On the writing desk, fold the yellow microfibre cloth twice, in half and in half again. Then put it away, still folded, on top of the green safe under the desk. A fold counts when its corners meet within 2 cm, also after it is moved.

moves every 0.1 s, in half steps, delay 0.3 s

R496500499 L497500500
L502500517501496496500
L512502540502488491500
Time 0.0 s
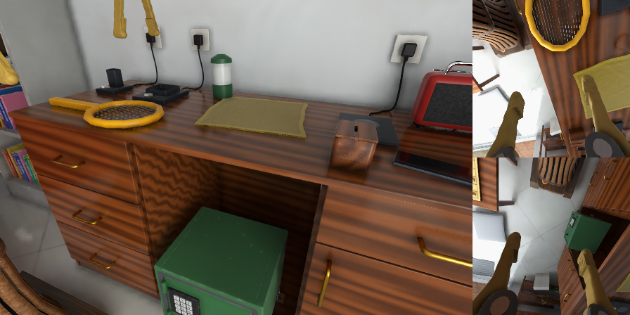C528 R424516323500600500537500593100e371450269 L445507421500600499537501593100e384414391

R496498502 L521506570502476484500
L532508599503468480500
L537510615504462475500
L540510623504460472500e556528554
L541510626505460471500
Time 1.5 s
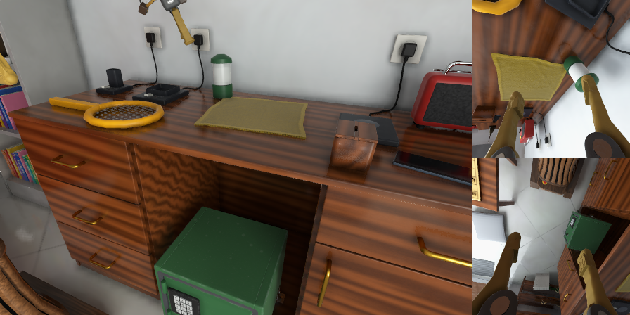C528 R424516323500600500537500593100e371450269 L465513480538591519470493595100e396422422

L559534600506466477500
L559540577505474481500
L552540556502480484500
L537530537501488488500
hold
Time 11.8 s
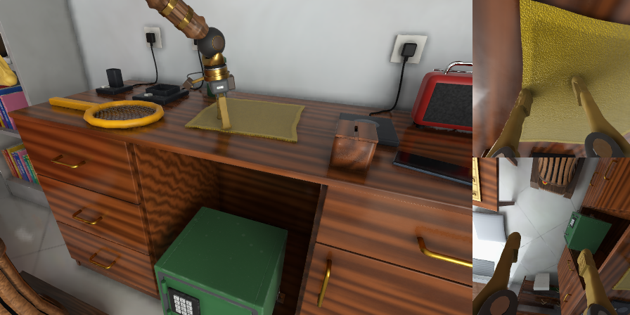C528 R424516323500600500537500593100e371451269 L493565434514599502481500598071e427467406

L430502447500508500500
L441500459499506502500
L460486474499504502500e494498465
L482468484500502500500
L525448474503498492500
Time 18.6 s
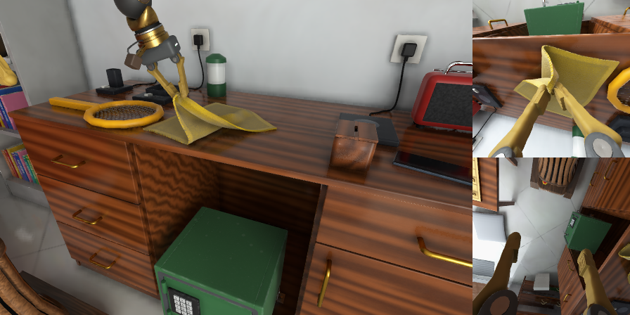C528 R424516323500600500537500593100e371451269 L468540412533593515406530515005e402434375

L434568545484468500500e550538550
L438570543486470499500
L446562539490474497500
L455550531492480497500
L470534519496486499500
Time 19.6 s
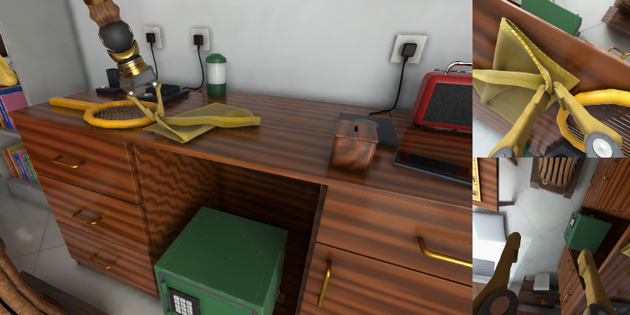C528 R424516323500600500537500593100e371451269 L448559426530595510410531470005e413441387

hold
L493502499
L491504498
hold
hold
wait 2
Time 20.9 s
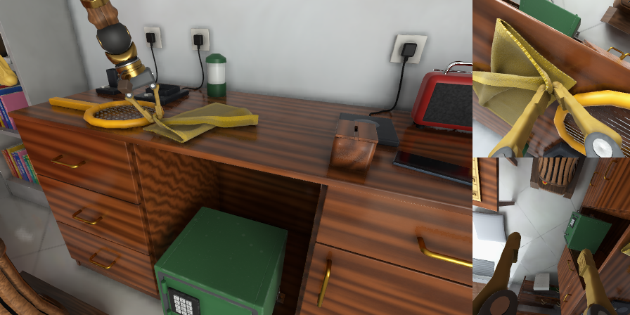C528 R424516323500600500537500593100e371451269 L446561426530595509409531472005e414445383

L477492497
L478484498500500500520
L483472499
L493458499502502501510
L516444502505514504500
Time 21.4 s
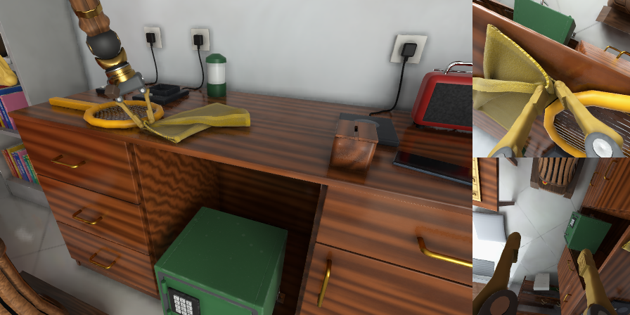C528 R424516323500600500537500593100e371451269 L440562425530595508408531475018e414447380

L539436505509528507508
L558434510514538508500
L570438512518542506508e481464531
L574450512519542505500e497498500
L574464510518542506500
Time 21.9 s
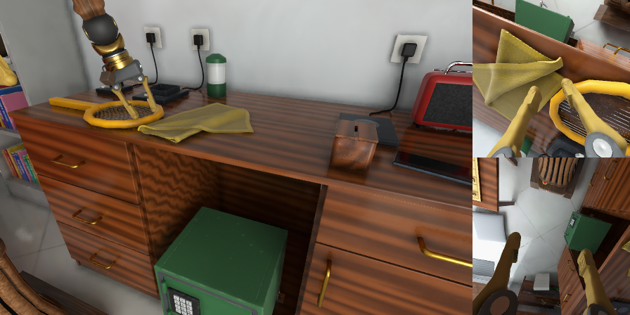C528 R424516323500600500537500593100e371451269 L441554425529595508406530482042e409438383

L572480508518544506500
L571490507517544508500
L569498506518544506500
L569498506518544506500
L571498507518544506500
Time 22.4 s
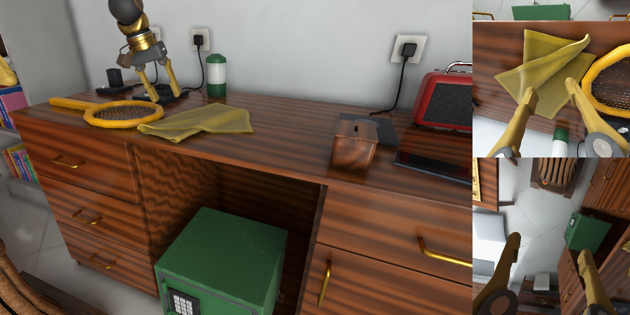C528 R424516323500600500537500593100e371451269 L457544427527596511404526514050e406432387

L571498507518544506500
L571498507518544506500
L571498507518544506500
L572496508518542506500
L573498507518542506500
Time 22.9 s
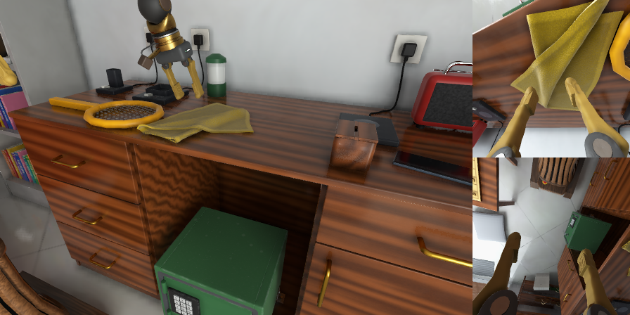C528 R424516323500600500537500593100e371451269 L473543428526595515413517546050e412441383

L578502508518542506500e547588509
L585508508516542505500e548596517
L589516506513540505500
L589522506513536505500
L578522508512528504500
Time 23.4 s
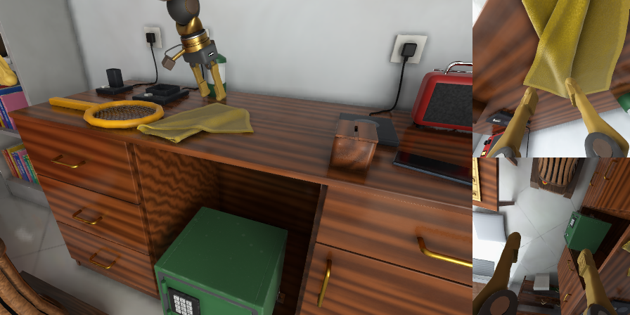C528 R424516323500600500537500593100e371451269 L491544429526595519433503574050e419453385

L561518507509522502500
L536510506506514499500
hold
hold
hold
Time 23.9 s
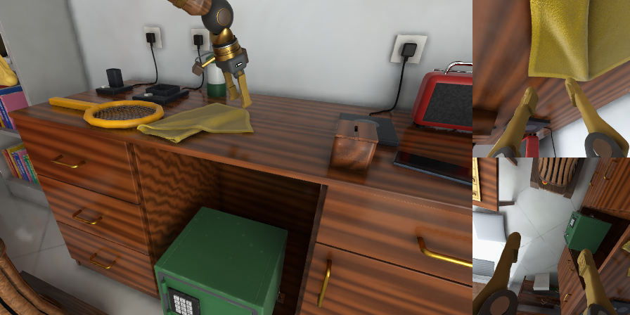C528 R424516323500600500537500593100e371450269 L507548430526594522450494587050e425466391

hold
hold
hold
L494496501
L496496502
hold
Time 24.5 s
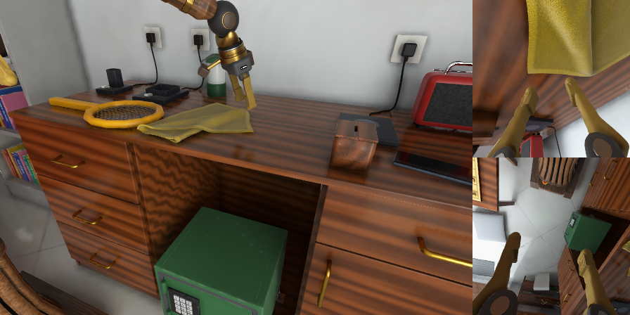C528 R424516323500600500537500593100e371450269 L510548431527594522453493588050e426469393

L494496501
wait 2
L500520490501490496500
L506546479503482492500
L510568467505474491500
L512570466506472492500
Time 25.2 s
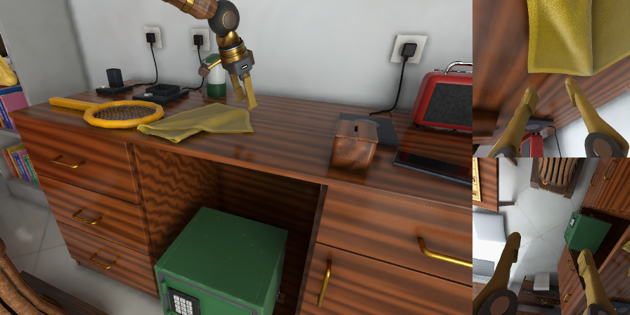C528 R424516323500600500537500593100e371450269 L510548430527594522453493588050e426469393

L503558477505480494500
L496542486
L491526495
L490516500500500497495
L488508506
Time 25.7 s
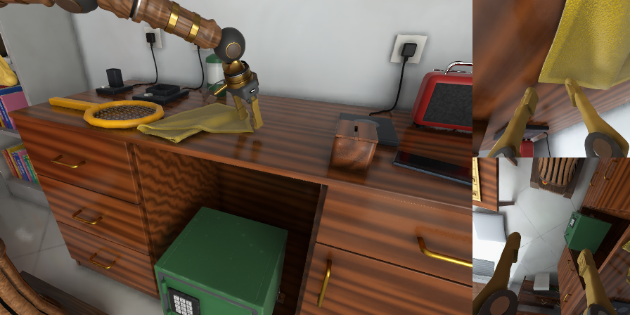C528 R424516323500600500537500593100e371450269 L513561425527592530439492579050e427482390

L485502509498500499486
L483500512
L480500515498500499490
L481500518500500500490
L481500518500500500490
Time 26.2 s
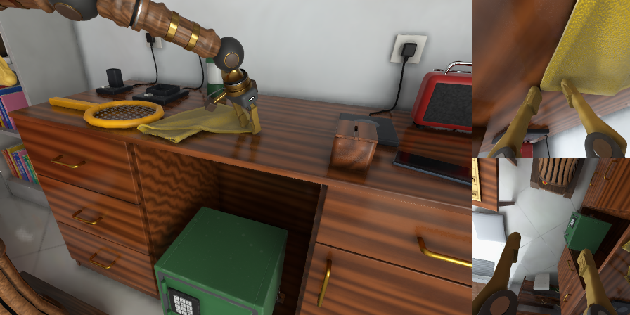C528 R424516323500600500537500593100e371450269 L513564425528591530439493579035e427485389

L482500516500500500490
L482500514498500499491
L483500512498500499493
L487498510
L488492509500500500495
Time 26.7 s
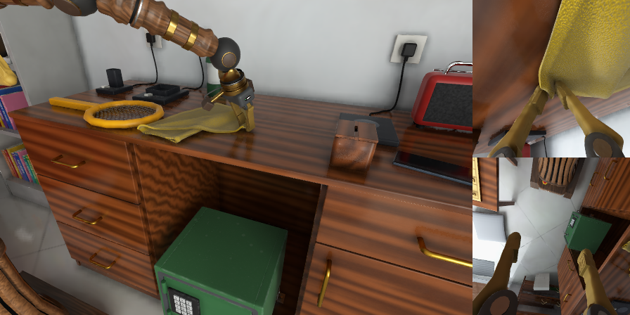C528 R424516323500600500537500593100e371450269 L511565428528591530439493579012e427483389

L488486509
L488468516497504500500
L485446526496508499500e505488519
L478422544494514501500
L470406558492520504500
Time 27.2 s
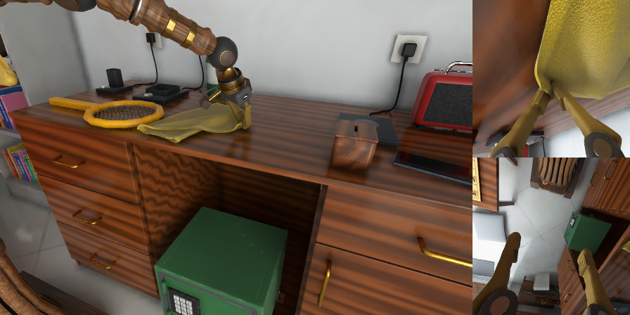C528 R424516323500600500537500593100e371451269 L510564430528591530439493579004e427481389

L464400571489524504500
L460406583488526506500
R496498502 L457426593486530504500
L453448603485534506500
L449478610485536506500
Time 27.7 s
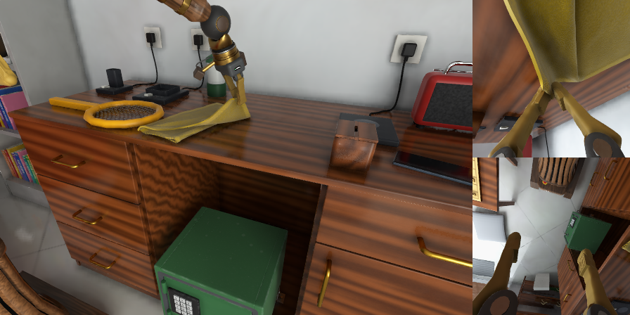C528 R424516323500600500537500593100e371451269 L505548440529593522449496586004e426466394

L448506612485538506500
L450534606485536506500
L453552595486532504500e502576601
L460564580490526503500
L464570566493520502500
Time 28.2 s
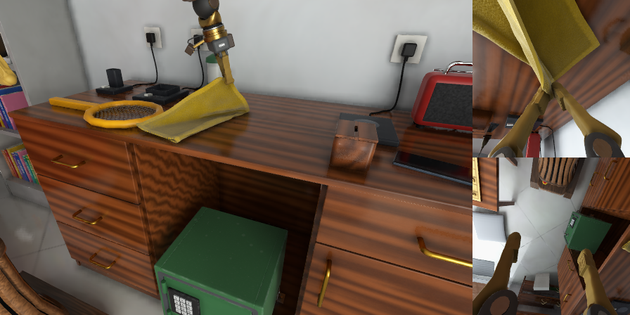C528 R424516323500600500537500593100e371451269 L495543463528596503474505596004e421455423

L470564551494514501500
L476552540496510502500
L483532525
L489514511500504500500
hold
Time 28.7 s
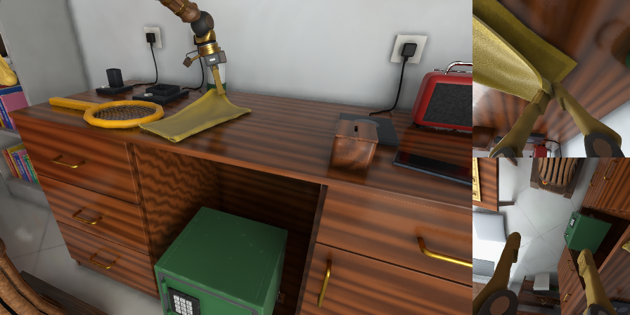C528 R424516323500600500537500593100e371450269 L490555476525597494487510599004e421466437

hold
hold
L495506503
L493516509
L492524514498500499500
L492524517
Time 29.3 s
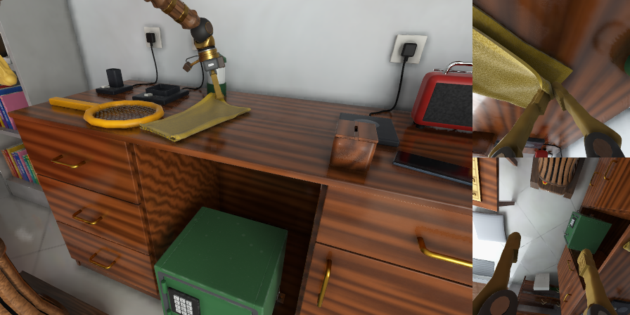C528 R424516323500600500537500593100e371450269 L489559479525597493489510599004e420470440

L490514515
L492500514500500500510
L492488514
L490480515500500500540
L488480509501500498540
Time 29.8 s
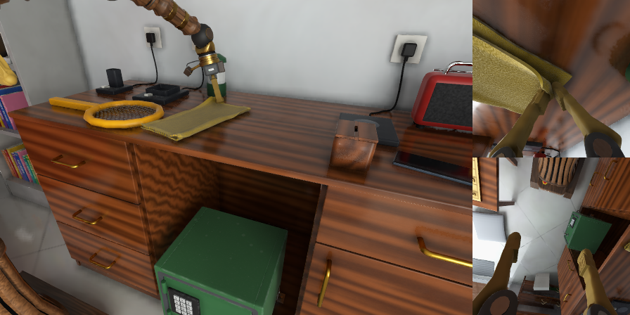C528 R424516323500600500537500593100e371450269 L488563481525596492489511599004e420476443

L486482502501500498534
L488486496
hold
hold
hold
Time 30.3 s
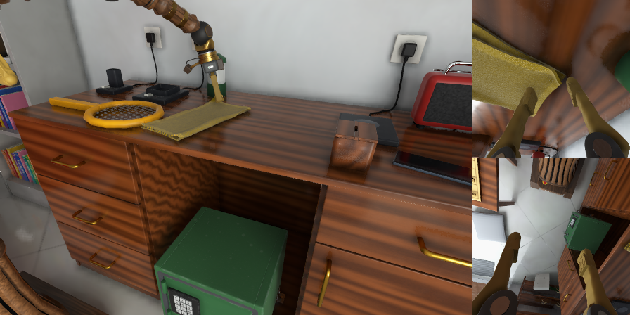C528 R424516323500600500537500593100e371450269 L487561484525596492489510599059e419474444

L493510505
L493522509
L491526511
L493520505500500500494
L494508495
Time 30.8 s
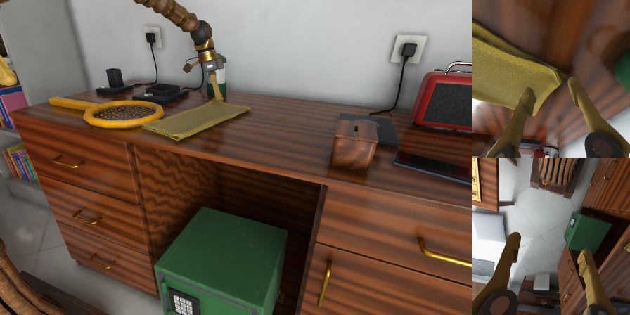C528 R424516323500600500537500593100e371450269 L487561484525597493490510599059e419474444

L493502489500500500482
L495500483
L495500481498500499490
L497500478500500497490
L497500478501500498490
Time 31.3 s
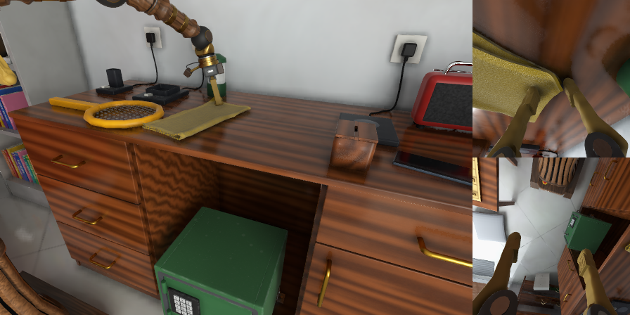C528 R424516323500600500537500593100e371450269 L487565485525597493490510599040e419479445

L496500479501500498490
L496500479500500500490
L495498483500500500490
L496498486500500500493
L495494491
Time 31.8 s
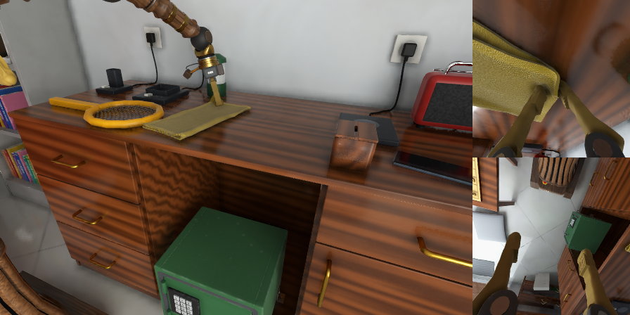C528 R424516323500600500537500593100e371450269 L488565480525596492490511599014e420476443

L493488492
L492476481501508498500
L492466468504518495500
L490456449506530492500
L487448436507540491500
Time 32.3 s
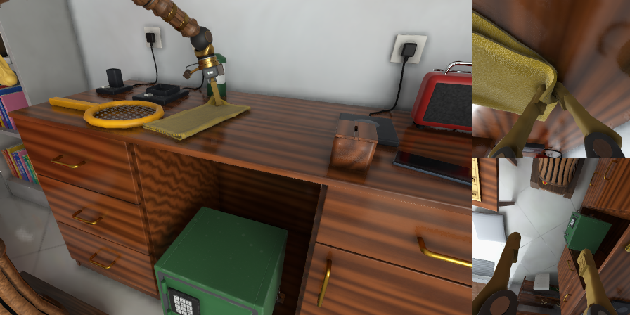C528 R424516323500600500537500593100e371450269 L488564478525596492491511599006e420473441

L482446430507544491500e499438459
L476448427507546491500e497442462
L472452429507546491500e492446465
L468456431507546491500e490452474
L465464434507546491500e485456480
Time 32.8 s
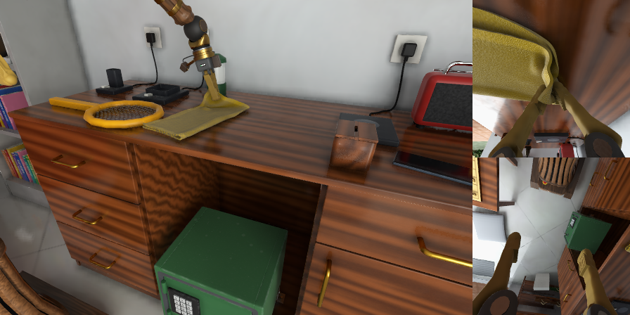C528 R424516323500600500537500593100e371450269 L486556467529595490514506599006e418460438

L463472438507546491500e488466486
L460480441507546491490
L459486442505546491500
L458490444505546491500
L455496447505546491500
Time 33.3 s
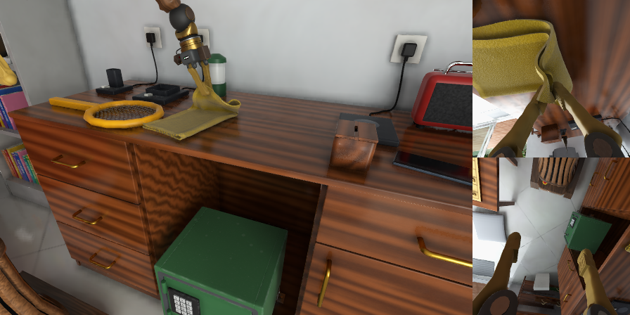C528 R424516323500600500537500593100e371450269 L480548452531594485546499589006e412445436

L453502450507546491500
L450510453507546491500
L448514456507548491500
L448516456507548491500
L443518456507548491500
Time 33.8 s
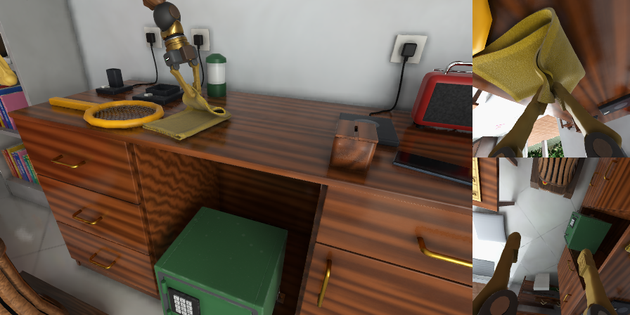C528 R424516323500600500537500593100e371450269 L472548441532593479572491569004e405438440

L437520458506546489500
L427526463505544491500
L421528468505540491500
L425528476505534494500
L435522482505528494500
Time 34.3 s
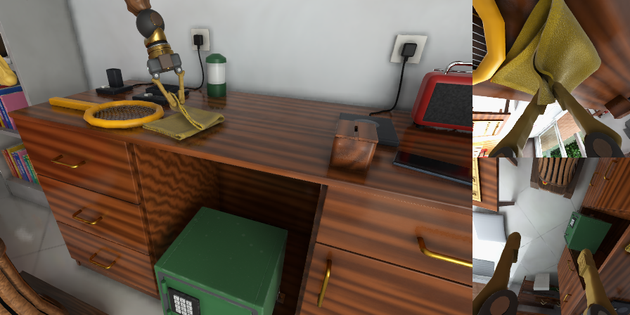C528 R424516323500600500537500593100e371450269 L461552431530591473590482541004e399438448

L457512489
hold
hold
L495498503
hold
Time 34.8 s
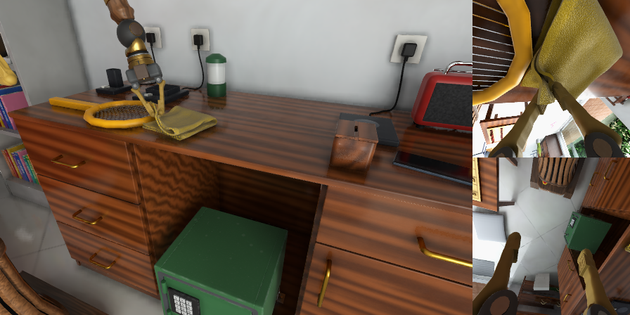C528 R424516323500600500537500593100e371450269 L448557426529591470595477521004e394440456

hold
hold
hold
L495498506
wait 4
L495512506503502500500
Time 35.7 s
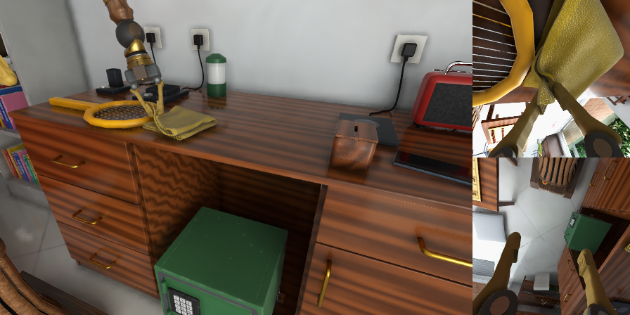C528 R424516323500600500537500593100e371450269 L448558426528591470595477521004e394441457

L494526511
L490524510
L487508507500500500510
L482490504
L479480501500500500518
L479468501505498504500
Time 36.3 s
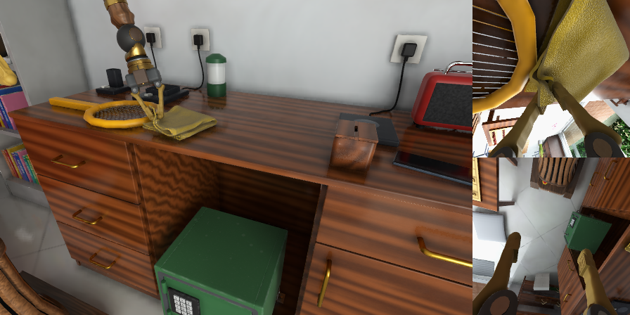C528 R424516323500600500537500593100e371450269 L447561427528591470595477520006e395443458

L480458502509496507529
L492446504516494515500
L509442507520492520529e558436342
L539456508523492526500e583464316
L568478508525490527506
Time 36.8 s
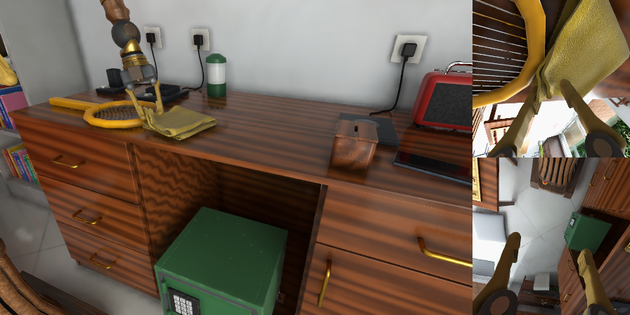C528 R424516323500600500537500593100e371450269 L444556427526593473596479520047e393435452

L592502503526490528500
L602518503526492525500
L593526502521494522500
L574526502516494515500
L546516503511496509500
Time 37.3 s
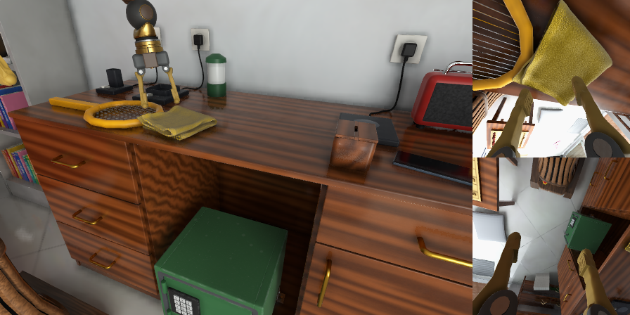C528 R424516323500600500537500593100e371450269 L453550429511599489597492524070e405431425

hold
hold
L498498503
hold
hold
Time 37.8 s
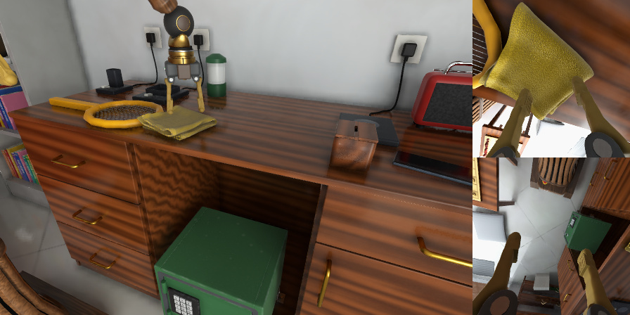C528 R424516323500600500537500593100e371450269 L468555429500600500596500527070e417443409

L497510500498500499500
L497524500
L496534502
L498536503
L498532503
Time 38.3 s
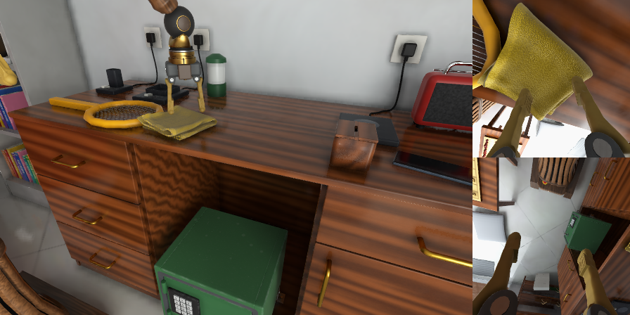C528 R424516323500600500537500593100e371451269 L468555429500600501596500527070e417443409

L500528500
L515518491
L531508483
L546502477
L549500477
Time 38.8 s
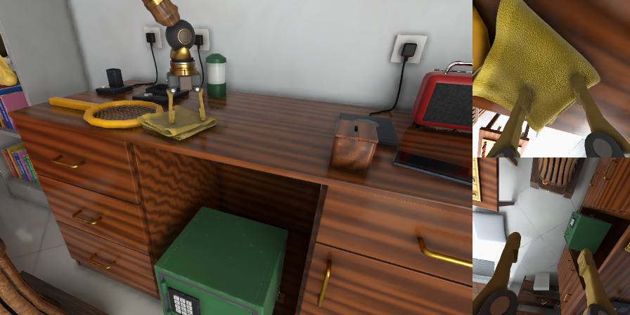C528 R424516323500600500537500593100e371451269 L468562429500600500596500527071e420448411

L536486483e518544471
L519470489498496499497e510524475
L504450488500486497500
L495438483500472497496
L492438478502462497500
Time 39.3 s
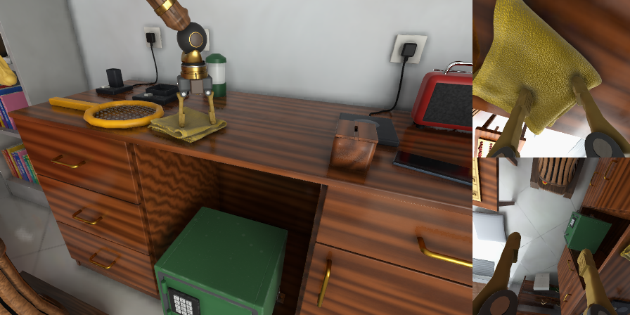C528 R424516323500600500537500593100e371451269 L476562425500600500596500527070e422453407

L491450473502456497500
L491468470502456497500
L489484466502456497495
L488494467502456497500
L489498466502454497496
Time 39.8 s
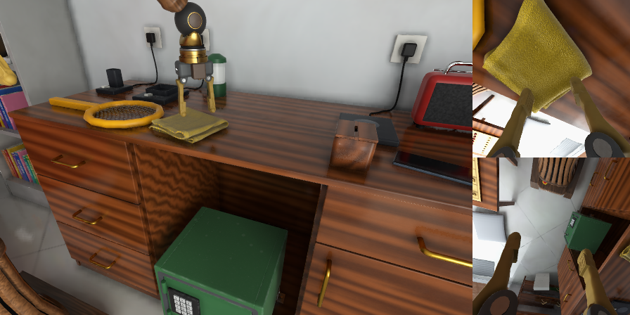C528 R424516323500600500537500593100e371450269 L477552421502600501589498545065e419446401

L489498466501454498500
L490498464501456498497
L487498465501456498500e504538440
L487500465502456497500e504540440
L489506466502456497500
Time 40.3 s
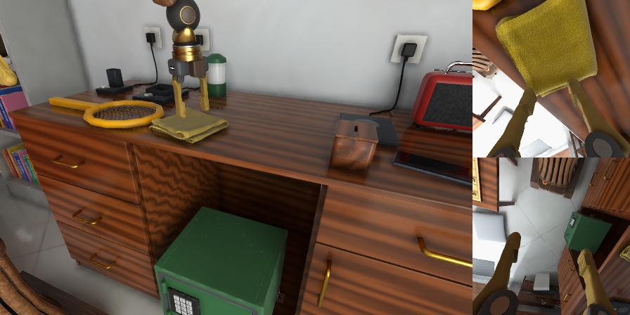C528 R424516323500600500537500593100e371450269 L475550414503600503570496571056e417445392

L490514467502458497497
L489522471502462497500
L490524477501468498500
L494518485
L495510493500490500500
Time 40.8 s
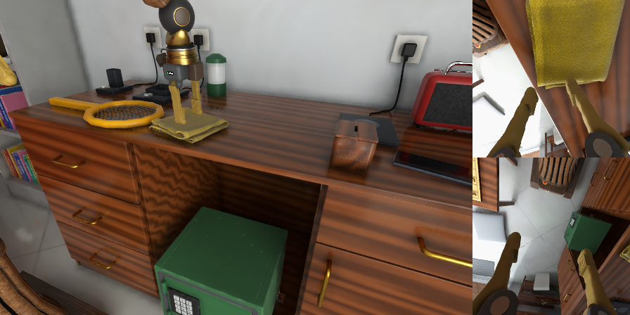C528 R424516323500600500537500593100e371450269 L473551406503600506544493589050e415447381

hold
L496498502
hold
hold
L489512504
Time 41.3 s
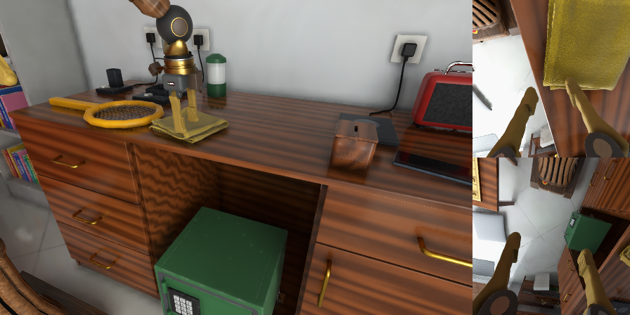C528 R424516323500600500537500593100e371450269 L473555403502600507531492595050e415450377

L482524506
L482534506
L489532504
L495524503
L496514502498500499495
L498506506
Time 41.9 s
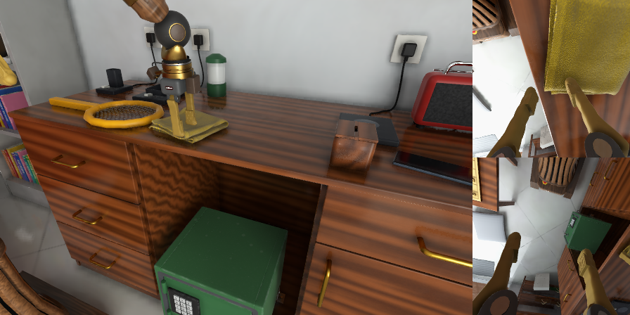C528 R424516323500600500537500593100e371450269 L471559404502600507531492595050e416452378

L498500509500500500489
L500498513
L503498515500500500486
L502498517
L502500517500500500490
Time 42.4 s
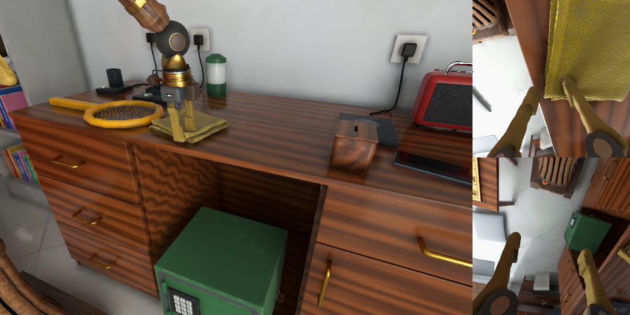C528 R424516323500600500537500593100e371450269 L471562404502600507531493595036e417453379

L501498518500500500490
L502498517501500498493
L500498516500500497494
L500496513
L498492509
